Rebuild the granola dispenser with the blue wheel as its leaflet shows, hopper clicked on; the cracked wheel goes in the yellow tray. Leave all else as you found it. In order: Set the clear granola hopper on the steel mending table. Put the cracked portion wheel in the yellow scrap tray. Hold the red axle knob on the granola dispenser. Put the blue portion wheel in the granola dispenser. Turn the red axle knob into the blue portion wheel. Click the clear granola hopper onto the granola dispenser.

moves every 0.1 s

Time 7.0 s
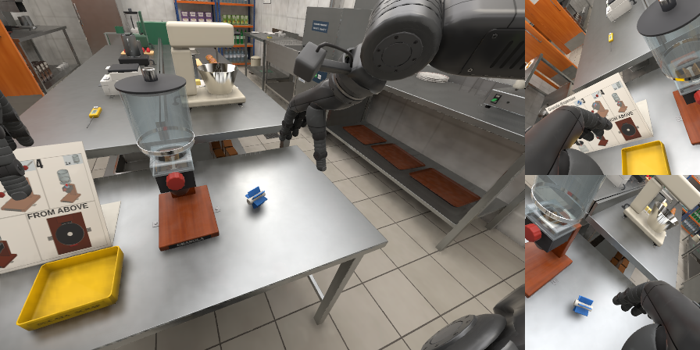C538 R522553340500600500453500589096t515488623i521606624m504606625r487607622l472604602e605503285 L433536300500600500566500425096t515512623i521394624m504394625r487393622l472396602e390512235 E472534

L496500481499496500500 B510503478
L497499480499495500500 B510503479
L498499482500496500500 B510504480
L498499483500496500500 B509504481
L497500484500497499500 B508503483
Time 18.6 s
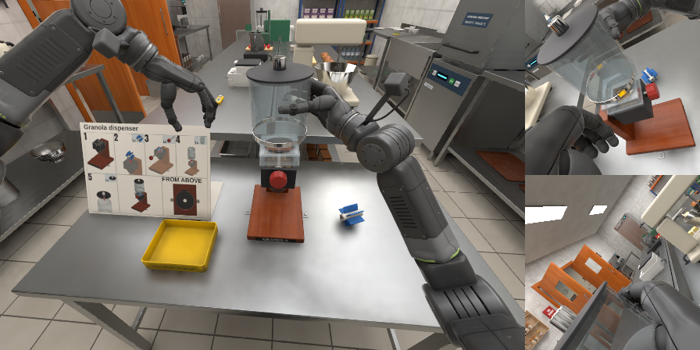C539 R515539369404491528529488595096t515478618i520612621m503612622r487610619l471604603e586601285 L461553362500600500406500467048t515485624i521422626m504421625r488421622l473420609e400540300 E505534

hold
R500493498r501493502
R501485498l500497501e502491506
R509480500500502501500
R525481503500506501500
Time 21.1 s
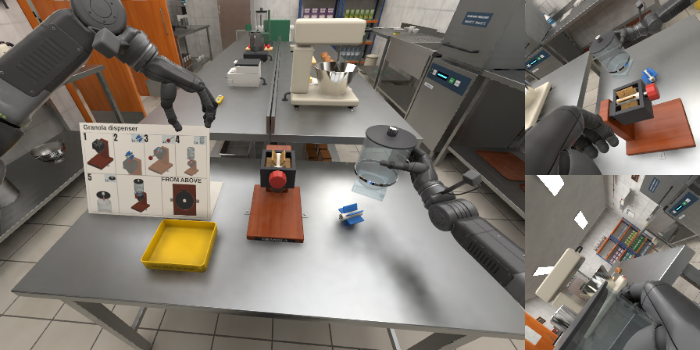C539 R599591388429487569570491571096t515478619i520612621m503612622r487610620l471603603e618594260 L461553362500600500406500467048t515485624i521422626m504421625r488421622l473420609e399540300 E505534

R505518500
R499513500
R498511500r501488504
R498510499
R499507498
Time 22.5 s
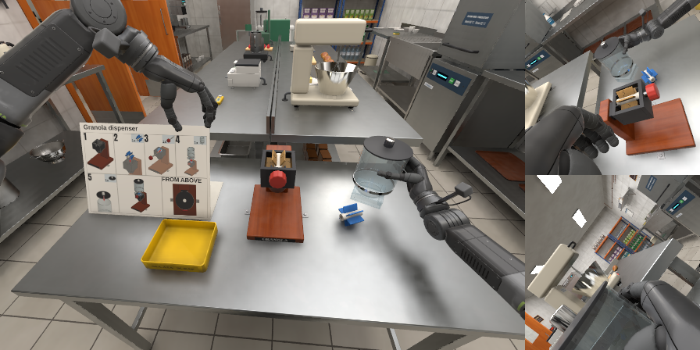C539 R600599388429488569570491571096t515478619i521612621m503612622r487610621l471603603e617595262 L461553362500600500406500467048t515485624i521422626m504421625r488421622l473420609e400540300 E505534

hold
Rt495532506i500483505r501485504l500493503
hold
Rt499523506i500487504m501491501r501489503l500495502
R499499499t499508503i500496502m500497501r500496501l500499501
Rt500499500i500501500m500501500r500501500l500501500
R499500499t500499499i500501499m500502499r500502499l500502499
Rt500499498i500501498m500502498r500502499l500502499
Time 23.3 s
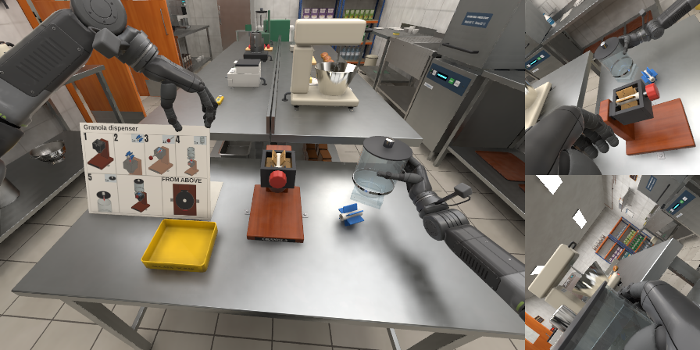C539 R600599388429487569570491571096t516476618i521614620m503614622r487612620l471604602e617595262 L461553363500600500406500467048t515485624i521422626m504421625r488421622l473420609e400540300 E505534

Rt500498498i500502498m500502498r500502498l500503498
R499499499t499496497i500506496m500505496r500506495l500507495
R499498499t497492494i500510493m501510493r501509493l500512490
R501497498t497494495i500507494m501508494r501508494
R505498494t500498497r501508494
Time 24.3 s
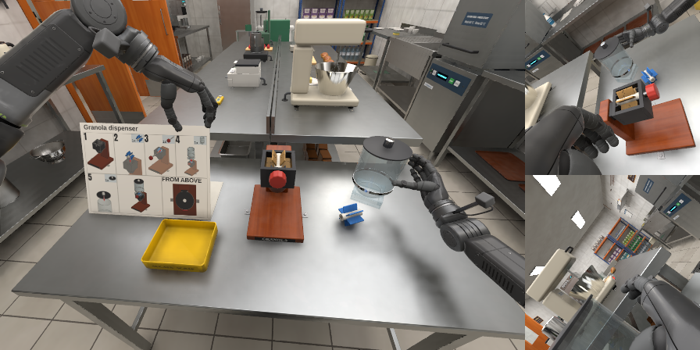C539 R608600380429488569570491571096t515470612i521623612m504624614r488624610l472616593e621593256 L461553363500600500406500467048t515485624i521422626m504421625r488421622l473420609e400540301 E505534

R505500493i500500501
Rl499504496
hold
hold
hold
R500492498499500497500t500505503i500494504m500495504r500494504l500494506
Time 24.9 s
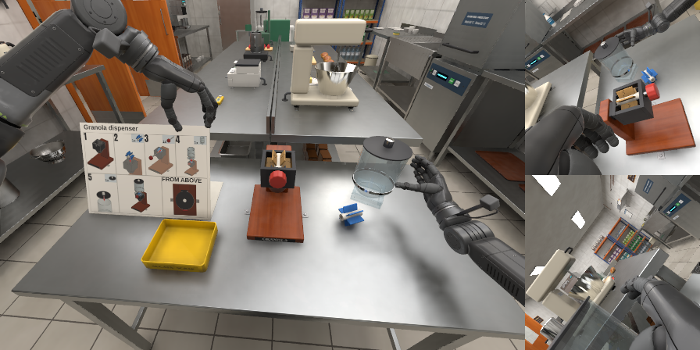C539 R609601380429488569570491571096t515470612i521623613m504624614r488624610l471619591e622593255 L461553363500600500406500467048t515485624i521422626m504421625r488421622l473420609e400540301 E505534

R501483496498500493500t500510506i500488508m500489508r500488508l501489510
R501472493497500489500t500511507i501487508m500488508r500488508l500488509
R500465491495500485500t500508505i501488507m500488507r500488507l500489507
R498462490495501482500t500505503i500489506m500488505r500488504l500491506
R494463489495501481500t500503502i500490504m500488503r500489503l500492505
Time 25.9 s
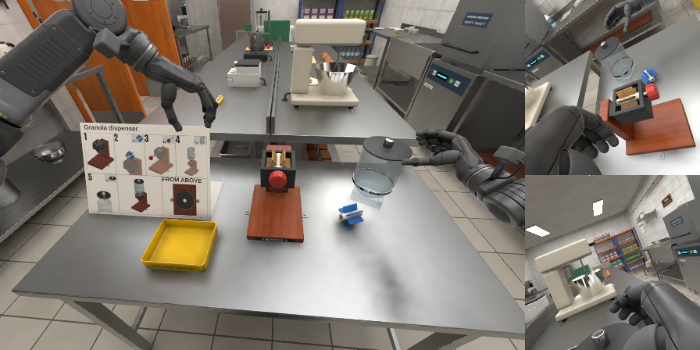C539 R599575371439535571560461570080t515495624i521590625m504589625r488589622l473592608e631581244 L461553363500600500406500467048t515485624i521422626m504421625r488421622l473420609e400540301 E505534

R455491485503503481500t500512500i500495500m500496500r500497500l500497501
R451496485505504482500t500505501l499499500
R448499484506505482500t501520500i500488499m500493499e483528512
R445504483507505482500t500502500i500499500m500499500r500499500e479531515
R444506483508505483500t500500499i500502500e474533517 L501499499
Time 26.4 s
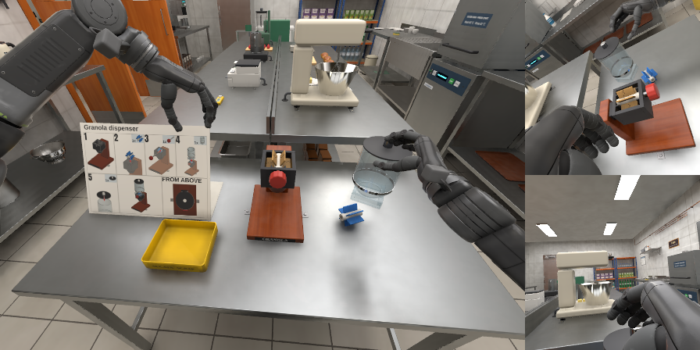C539 R574574363460546579548437561053t516513625i521579625m504583625r488586622l472587609e624595249 L461553363500600500406500467048t515485624i521422626m504421625r488421622l473420609e400540301 E505534

R445509484508506484500t499495499e468536517 L508501500500502500500
R445510484509506484500e463537516 L517503502500505500500
R446511483510506484500e459537514 L530510504500508500500
R447513483511506484500e457535511 L540515505500511500500
R449512484511507485500e456532507 L548518505500514500500
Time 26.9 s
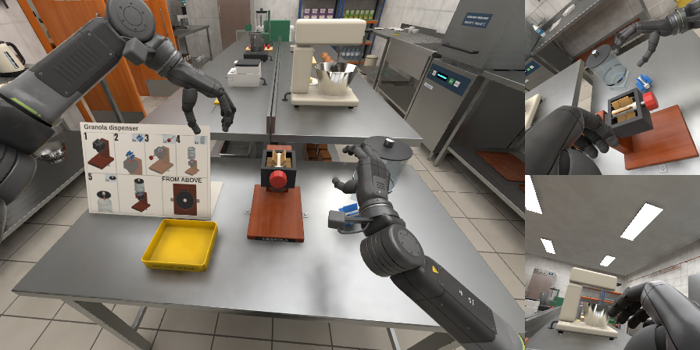C539 R546580355482540590532416544062t515508624i521585625m504585625r488586622l472588609e605613256 L473557365500600499402500478048t515485624i521422626m504421625r488421622l473420609e408541306 E505534

R450512484512507486500e457527504 L550519505500514500500
R451512483513506486500 L551518505501513500500
R453512483513505486500 L551517505501511500500
R455511484513505487500e467515501 L552514505501510500500
R458510485514505487500e472510504 L549514504501509500500
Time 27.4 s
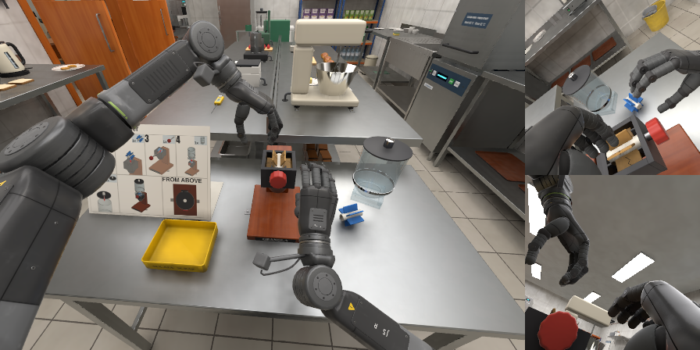C539 R522586347501522598513403521062t515508624i521585625m504585625r488586622l472588609e583625257 L500567368500600500400500500048t515485624i521422626m504421625r488421622l473420609e432544314 E505534

R463508489514504489500e477505506 L537515503501507500500
R470506493513503491500 L523516502501504500500
R481503502510502494500 L511514501
R491502510506501497500 L503513499
R498500515503500499500 L500512499500500499500
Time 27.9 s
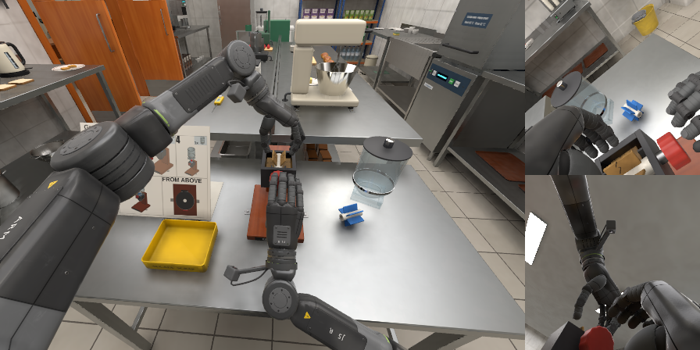C539 R509588346508501600500400501062t515508624i521585625m504585625r488586622l472588609e574626261 L511575369499600500400499507048t515485624i521422626m504421625r488421622l473420609e443547315 E505534

R501499515 L499512499
R502498515 L500511499
R502498512 L500510499e497503500
R501499507
L500501498
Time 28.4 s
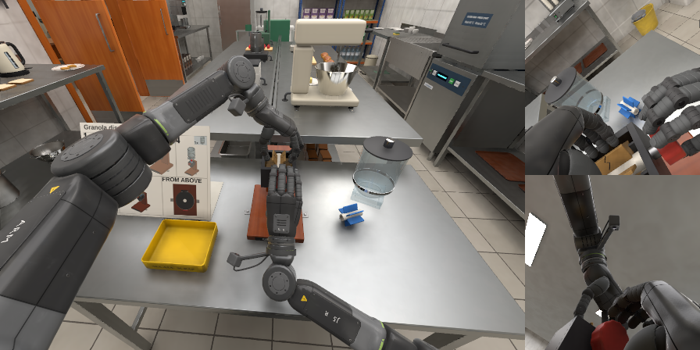C539 R509588353508500600500400500062t515508624i521585625m504585625r488586622l472588609e573624265 L511581369500600500400500507048t515485624i521422626m504422625r488421622l473420609e441549315 E505534

hold
L500499499
hold
hold
hold
R501498499t500504500i500497500m500497500r500497500l500496500 L500499498500501500500t500497500i500503500m500503500r500503500l500502500
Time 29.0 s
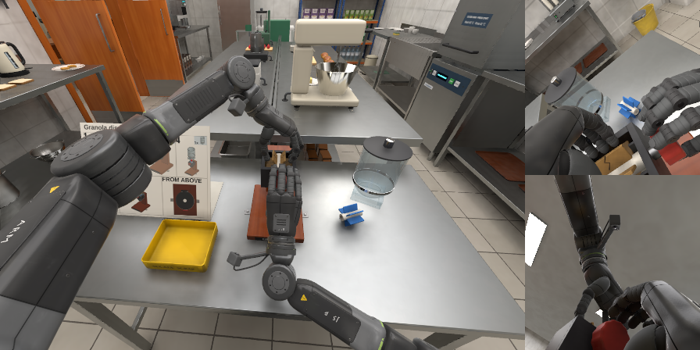C539 R509588353508500600500400500062t515508624i521585625m504585625r488586622l472587609e573624265 L511581369500600500400500508048t515485624i521422626m504422625r488421622l473420609e441549316 E505534

R502497499t500510500i500491500m500492500r500492500l500490500 Lt500491500i500509500m500508500r500508500l500508500
Rt500513500i500488500m500488500r500488500l500487500 Lt500488500i500512500m500512500r500512500l500511500
Rt500512500i500488500m500488500r500488500l500487500 Lt500489500i500513500m500512500r500512500l500511500
Rt500510500i500488500m500488500r500488500l500494500 Lt500490500i500506500m500507500l500510500
Rt500498500i500495500m500495500r500495500l500494500 Lt500502500i500501500m500502500r500499500l500505500
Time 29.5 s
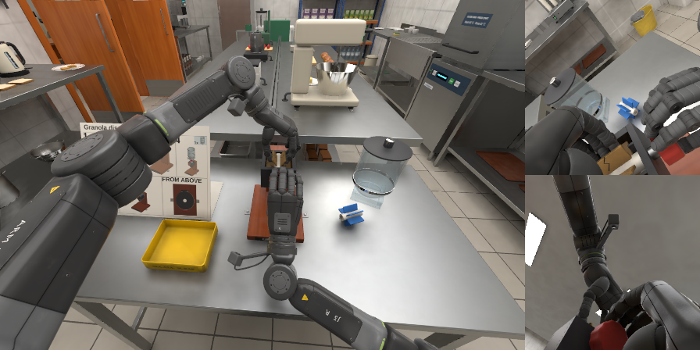C539 R510588353508500600500400500036t515520625i521572626m504571626r488570622l472572609e574624265 L511581369500600500400500508027t515476625i521434626m504434626r487433622l473434609e441549316 E505534

Rt501507499i500496499m500499499r500496500l500497500 Lt501482495i500509497m500503498r500503499l500505500
Rt503527492i499488496m500495497 Lt503465485i499519493m500508496r500506498
Rt505544483i499479493m500490496 Lt506453476i499526489m500512494
Rt505545480i499475492m500487496 Lt505457478m501513495r501508498
Rt505544480i499471490m501484495r500498500l500499500 Li499527489m501514495l500501500
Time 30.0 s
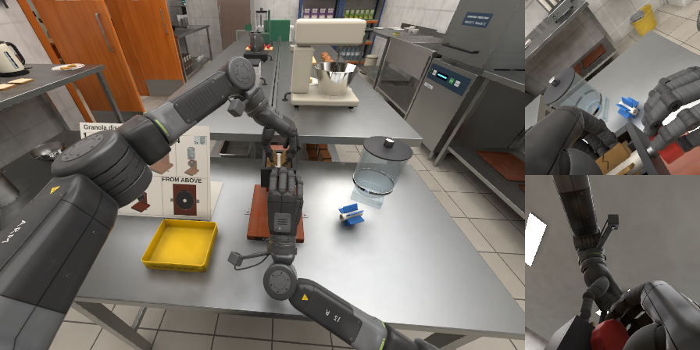C539 R510588353508500600500400500033t515524624i522573625m503572625r488567622l472569609e574624265 L511582369500600500400500509021t516470623i522435625m504434625r487432622l473438609e441550315 E505534

Rm501483495r500497500l500497500
Rt504537485i499474492m501485495
R500498498t503531489i499478494m501487496 Lt504460479i496526489
R499498491 Lt504460481
R499499482t503531489i498479494m501488496
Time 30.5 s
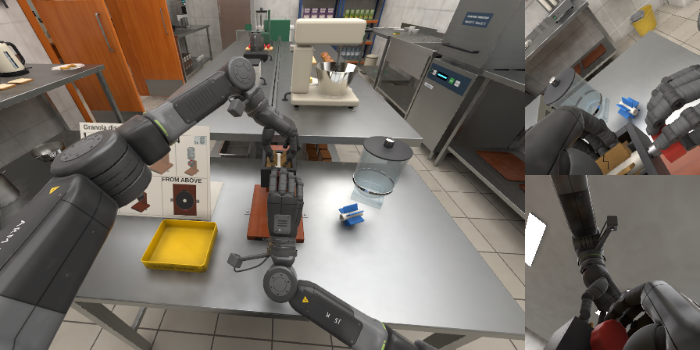C539 R510588351508500600500400500033t515523624i522572625m504572625r488565622l472566609e574625264 L511582369500600500400500509021t516471623i522435625m505435625r488433622l473439609e441550315 E505534

R498499474t503533488i498478494m501487496 Lt504462481i498525490m500513495
R498499470t504537485i498476492m501486495
R498499469t503531489i498479494m501488496
R497499469
R497499470i499478494 Lt503462482m500512495
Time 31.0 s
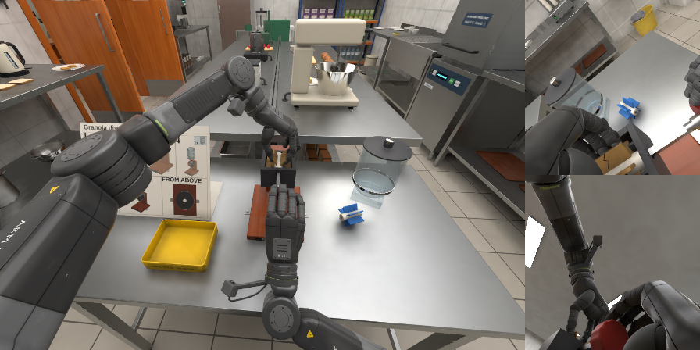C539 R508588336508500600500400500033t515523624i521572625m504572625r488565622l472566609e575628256 L511581369500600500400500508021t517471623i525435625m505435625r488433622l473439609e441549315 E505534

R498499471t503532489e504504488 Lt503463483
R498499475
R498499480
R499499488 L500499498r500508497
hold
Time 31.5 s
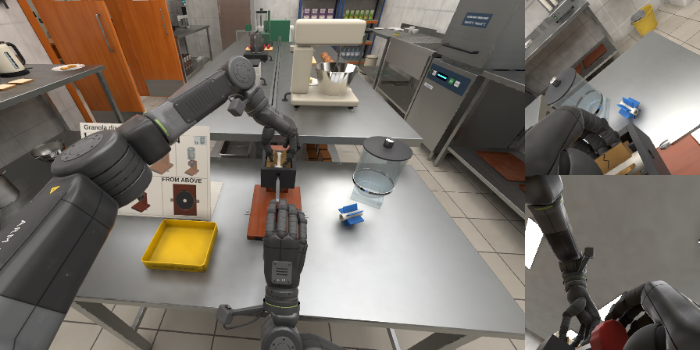C539 R508588327508500600500400500033t515523624i522572626m504572625r488565622l472566609e576630251 L511581369500600500400500508021t517471623i525436625m504435625r488433622l473439609e441549316 E505534

hold
hold
R500489499 L500490498
R502479499501500500500 L500481498
R513470501502501500500 L500471498
R526467503503503500500t503535487i499477493m501487496 L497470498
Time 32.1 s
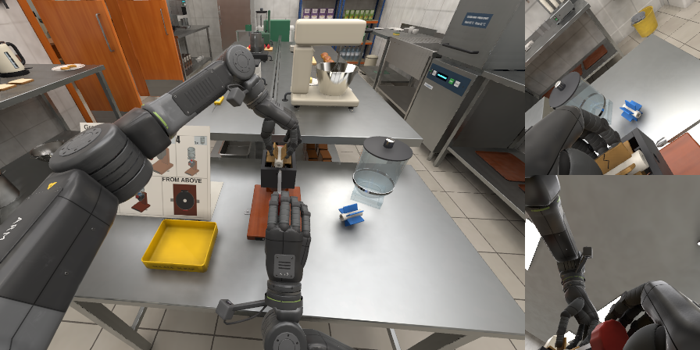C539 R510581327509499600500400499033t515523624i522572626m504572625r488564622l472566609e577630252 L511575369500600500400500508021t517471623i526436625m504435625r488433621l473439609e443546315 E505534

R537465509504504500500t504539484i499474492m501485495 L485470496501501500500
R541466514504504500500t505543480i498472490m501484494e527486511 L470475493501502500500
R541467519504503499500t505544480i498471490m501483494e529482514 L456485490501503500500t503464483i494525489r501507498
R538466523i498472490e528481515 L448498487501503499500
R536464525502500500500e524479516 L447510484501503499500e445513489
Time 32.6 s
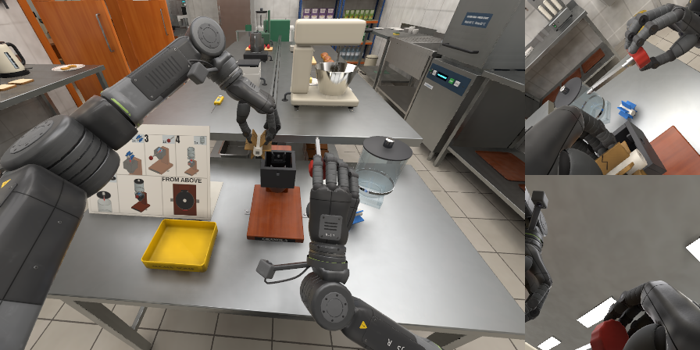C539 R530563336514494599499400494033t514524624i523571626m504572625r488564622l472566609e590622258 L495565365501600502401501512020t517470623i517435625m504436625r488435621l473439609e428544313 E505534

R534461526t506542481m500484494e523477517 L449519482500503499500t503463482i503525490m501512495e447516486
R533460524500499500500t506539484i497474492m500484495e522475516 L456527480t502468485i504522492m501510496r500503500l500502500
R534459523499498500500t506537485i497475492m500485495e523473515 L461534479498501499500
R536458519499498500500t506536486i497476492e526470512 L464537478497500499500t501468485i500523491
R537458514498498500500t505535487i497477493m501486495e529467508 L466538479496499499500t501470486m500510496r500505499
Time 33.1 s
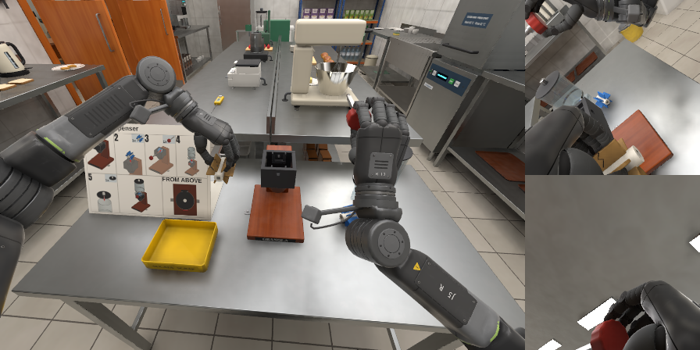C539 R548543349511494599499400494033t514523624i522572626m504572626r488564622l472566609e603608266 L472581355503600501401503515011t518464622i518438624m505439624r488438621l472440609e402555304 E505534

R537460508497498500500t505534487e530466503 L466538479497499499500t500472487i502522491
R536463504497498501500t504533488i499477493e529467498 L465538478497499499500t500474489i504520494m500509497
R528473501497498501500m501487496e523475496 L463536478497498499500i503521493
R519482499e515483496 L463535479497498499500t499475490r500505498
R509491499e507492498 L463533480497498499500t499476491i500520493m500508497
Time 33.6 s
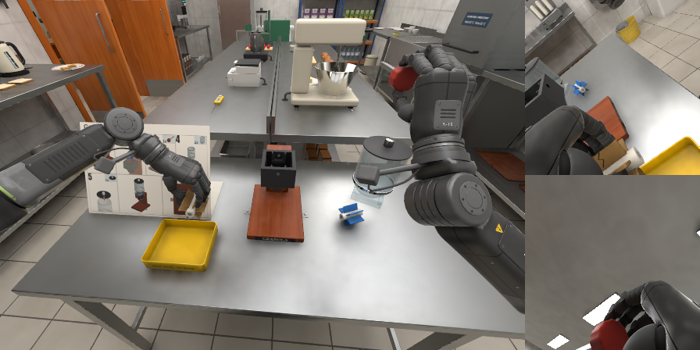C539 R564527351508499600500400499033t515523624i522572626m504572626r488564622l472566609e616593265 L453601345505600496401505511012t517466622i520438625m504439624r488438621l472440609e385564290 E505534

Re501497499 L466529482497498499500t498479492i500518493m501507497r500504498
L474521486t498480493i500517494
L483514491t498481493i500516494m500506497
Rt504534488 L492506495499500500500
Lm500506498
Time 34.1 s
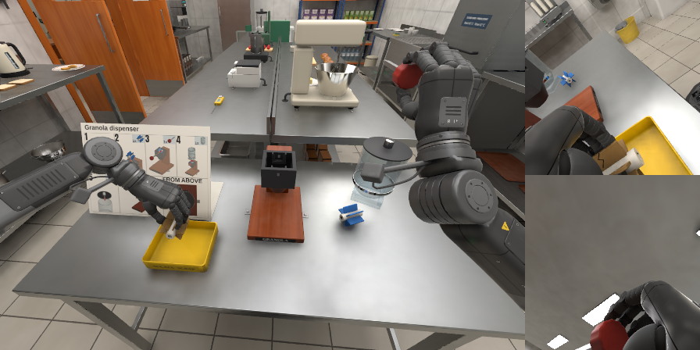C539 R565527352508499600500400499033t515523624i522572626m504572626r488564622l472566609e617593265 L441612339506600493401507509013t516466622i520439625m504439624r488438621l472440609e379567281 E505534

Lt498479493i500516494
Lt499478492i500517494
hold
hold
Rt505538485i497475492m501485495 Lt498479492i500516494
R501499499t505539484
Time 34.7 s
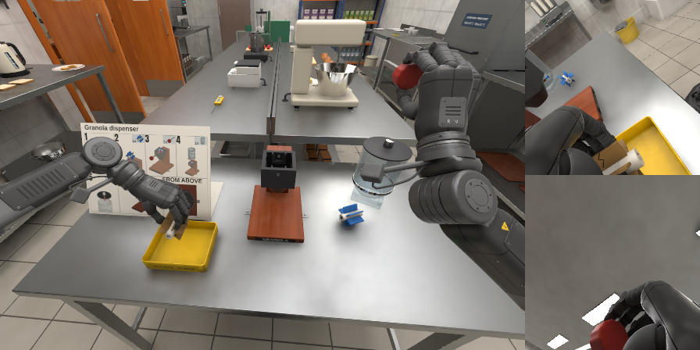C539 R565527352508499600500400499033t515523624i522572626m504571626r488564622l472566609e617593265 L441612339506600492401507509013t516467623i521439625m505439624r488438621l472440609e379567281 E505534

Lt498480493i500515495m500505498
hold
R501499498t505540483i500474491
Lt498481494
Lt498482494i499514495
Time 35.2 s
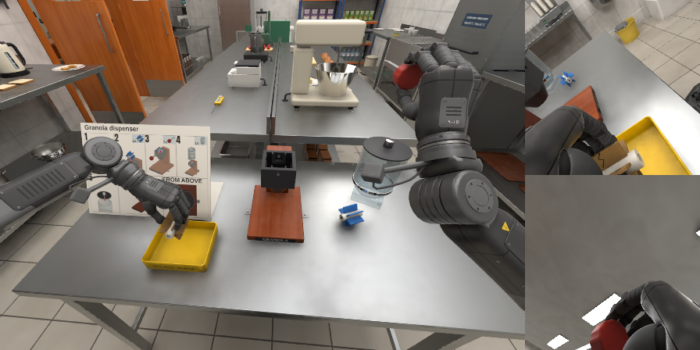C539 R565527352508499600500400499033t515523624i521572626m504571626r488564622l472566609e617593265 L441612339506600492401507509013t515467623i521439625m505439624r488438621l472440609e379567281 E505534

L501504499
L501512499
L500519499t499480493
Rt505538485i499475492 L500524499i499515494
L500524499
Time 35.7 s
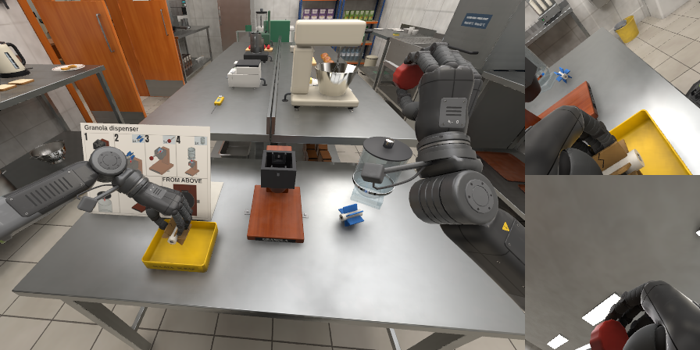C539 R565527352508499600500400499033t515523624i521572626m504571626r488564622l472566609e617593265 L441619339506600492401507509013t515467623i520439625m504439624r488438621l472440609e379570280 E505534

L500520499
Rt504536486i498476492m500486495 L500514499t499479492r500505498
L501511499t499478492i500516494m500506498
L501508499
hold
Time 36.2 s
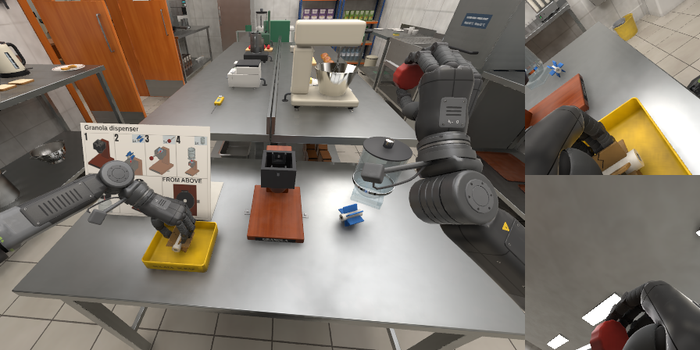C539 R565527352508499600500400499033t515523624i520572626m503571625r488564622l472566609e617593265 L441628339506600492401507509013t515467623i519439625m504439624r487438621l472440609e380573280 E505534

hold
hold
L500499499t499489497i501508498m500503499r500503499
L500500499t501500500i500501500m500501500r500501500
Lt500501500i500499500m500499500r500499500l500499500
Lt500502500i499499500m500498500r500498500l500498500
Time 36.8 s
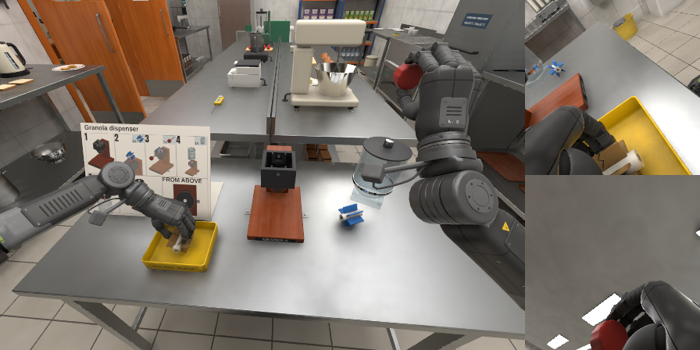C539 R565527352508499600500400499033t515523624i520572626m503571625r488564622l472566609e617593265 L441628339506600492401507509016t515468623i519437625m504438624r487437621l472440609e380573280 E505534

Lt500502500i500498500m500497500r500497500l500497500
Lt500503500i500498499m500497500r500497500l500496500
Rt503536486 Lt500512501i500489499m500490500r500491500l500490500
L500496499t500520502i501485500m500486501r500487501l501485500
L500489499t499522502i501488501m500487501l500487500
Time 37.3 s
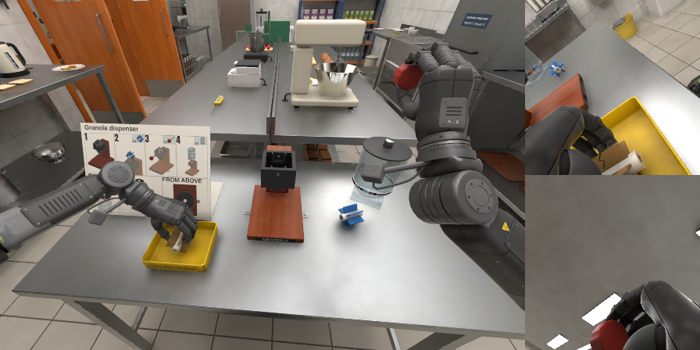C539 R565527352508499600500400499033t515523624i520572626m503571625r488564622l472566609e617593265 L441627339506600492401507509041t515482624i520425625m504426625r487425621l473427610e380573280 E505534

L500481500t500513501l500489500
L501473500t500501500
L502468500500499500500t500495500r500499500
L507465504500495500500i501500500e499487503
L515464509500490499500
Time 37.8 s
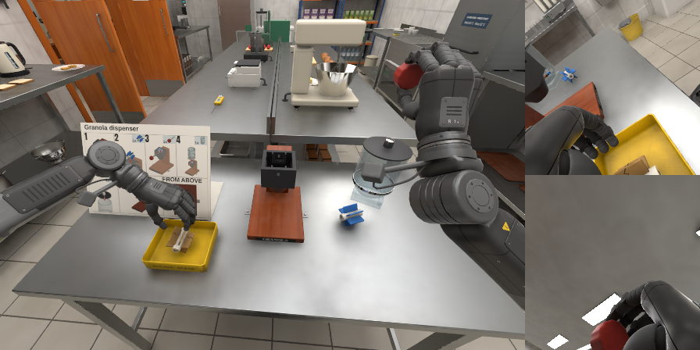C539 R565526352508499600500400499033t515523624i520572626m503571625r488564622l472566609e617593265 L443612340506600493400507504049t515485624i521422625m504421625r487422622l472419610e379568281 E505534

R501499499 L525465516499486498500
L534466522499482497500
Rt502536487i500476493 L539468525499481498500
L539469525500481498500
L539469524501480498500e516487519
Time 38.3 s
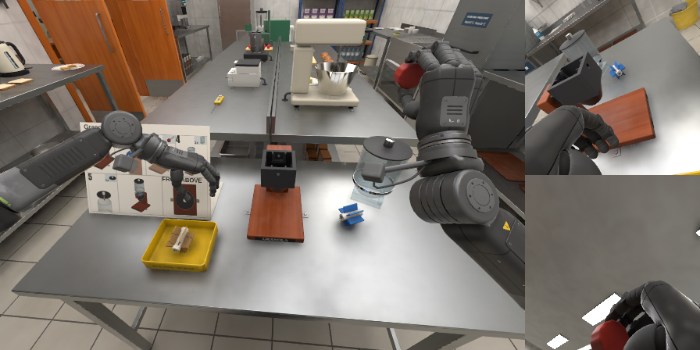C539 R565526352508499600500400499033t513523624i521571626m503571625r488564622l472566609e617593265 L461595352513599494405510472048t515485624i521422625m504421625r487422622l472419610e385564289 E505534

L538470522501480497500e516485518
Rt504535487i499477493 L537471521501481497500
Ri499478493 L536473520501481497500
Rt505534488 L535473519501480497500
L533475517501480497500
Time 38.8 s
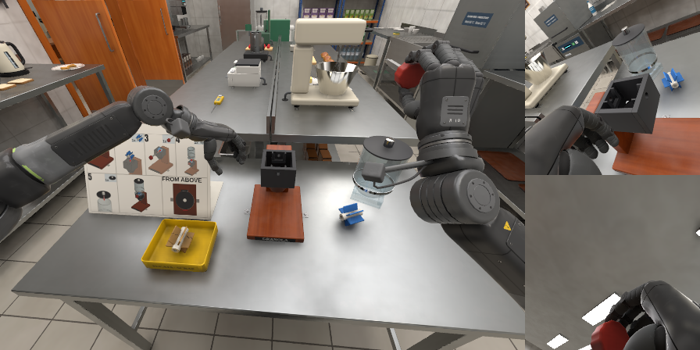C539 R565526351508499600500400499033t513523624i521571626m503571625r488564622l472566609e617593265 L481581364518598500421515441048t515485624i521422625m504421625r487422622l472419610e395556299 E505534

L531476515502481497500
L529476514502481496500
L528478512502480496500
L527479511502480496500
L525480510502481496500e522482510
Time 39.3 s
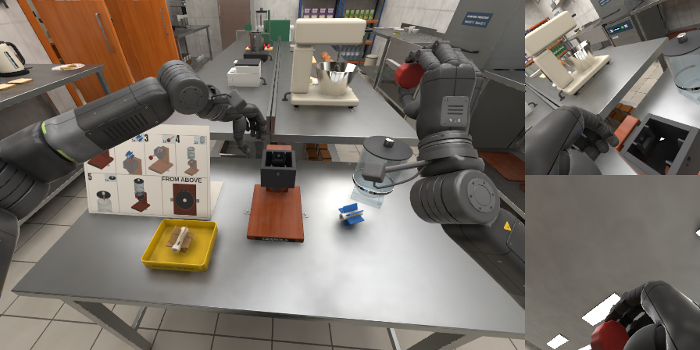C539 R565526351508499600500400499033t513523624i521571626m503571625r488564622l472566609e616593265 L496570372523597510447521418048t515485624i521422625m504421625r487422622l472419610e406548305 E505534

Rt505535487 L523481509502481496500
L522483508502480496500
L522485507502480496500
Rt506537486i499476493 L520485507502481496500
Rt506539485i499475492m501485495 L519486506502481496500
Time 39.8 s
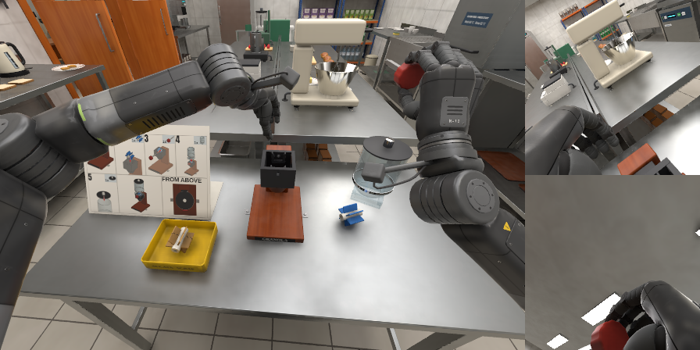C539 R565527351508499600500400499033t514523624i521571626m503571625r488564622l472566609e616593265 L507562377524595522481526406048t515485624i521422625m504421625r487422622l472419610e418541310 E505534

Ri499476492 L518487505503481496500
Rt505537486m501486495 L518488505503481496500
Rt505536487i499477493 L517489504502481496500e533488504
L516490504502481495500e532487502
L515490503502482495500e534491502
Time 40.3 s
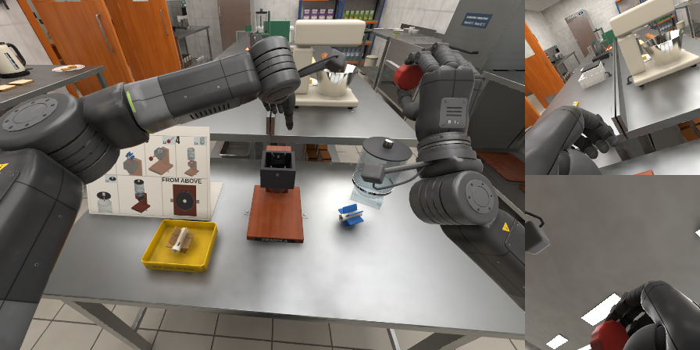C539 R565527351508499600500400499033t514523624i520571626m503571625r488564622l472566609e616593265 L517556380522592533516530406048t515485624i521422625m504421625r487422622l472419610e435535313 E505534

Rt505535487 L513492503502483496500
L510492502502487497500
Rm501487495 L506496501501492498500
Rt505538485i500476492m501486495
Rt505539485i500475492 L499498499500499500500
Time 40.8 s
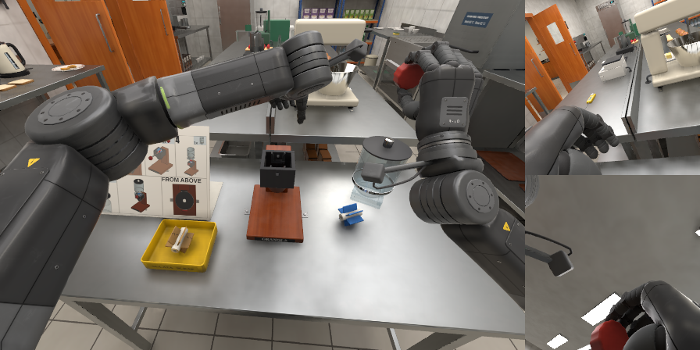C539 R565527351508499600500400499033t515523624i521571626m503571625r488564622l472566609e616593265 L521554382520590538533531411048t515485624i521422625m504421625r487422622l472419610e446533313 E505534

Rt505540484
Rt505539484 L499499499
Rt505538485i498476492
Rt504536486
hold
L498499499
Rt505538485 L497499499
hold
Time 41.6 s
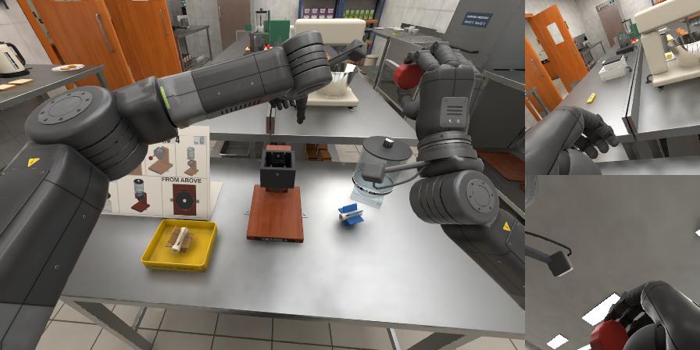C539 R565527351508499600500400499033t514523624i522571626m503571625r488564622l472566609e616593265 L520554382519590538532531411048t515485624i521422625m504421625r487422622l472419610e446533313 E505534

hold
L499499499
hold
B500497500
B500490500
B500479501
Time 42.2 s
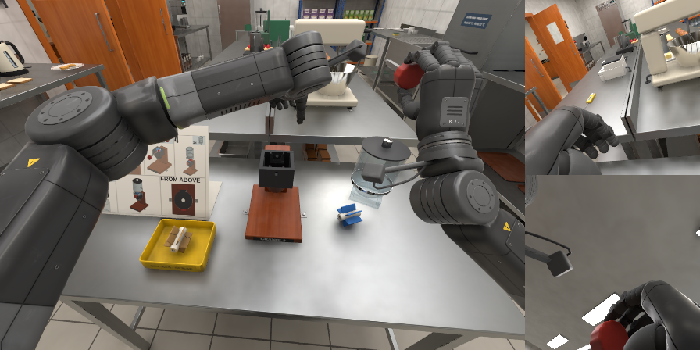C539 R565526351508499600500400499033t515523624i522571626m503571625r488564622l472566609e617593264 L521554382520590538533531411048t515485624i521422625m504421625r487422622l472419610e446533313 E505534

R503499498500500500500 B501467501
B501458501
R505500499 B501451501
B500446502
B500443502
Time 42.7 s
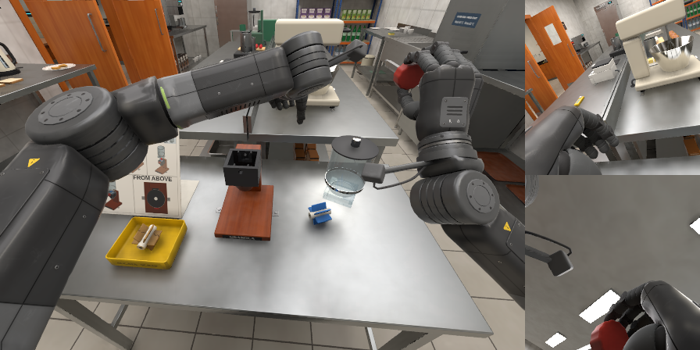C539 R565527351508499600500400499033t515523624i522571626m503571625r488564622l472566609e613593265 L520554382519590538532531411048t515485624i521422625m504421625r487422622l472419610e443533313 E505534

B501444501
B501447501
B500453502
B500459502
B501469501
